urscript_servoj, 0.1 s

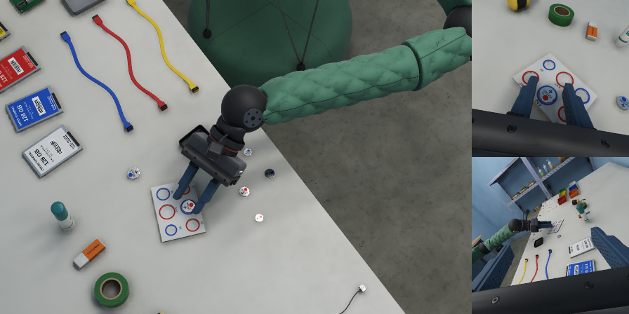R joints 14 49 28 106 -70 74 -17, 683 -581 236, 63 76 -14, 69 -63 -36, 110. L joints 71 22 -75 93 -141 52 41, 938 -129 33, 67 -48 -57, -58 -82 0, 36. Torso joints 553. Camera 1473 16 1422, -41 -4 -91, -6 100 -1
servoj([0.2489, 0.8558, 0.4962, 1.8578, -1.2278, 1.2994, -0.2924]) # right
rq_move(0) # right
servoj([1.2474, 0.3903, -1.3090, 1.6146, -2.4533, 0.8999, 0.7187]) # left
rq_move(171) # left
set_torso([0.553])

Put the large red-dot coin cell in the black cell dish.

servoj([1.2367, 0.3885, -1.3104, 1.6099, -2.4646, 0.8921, 0.7200]) # left
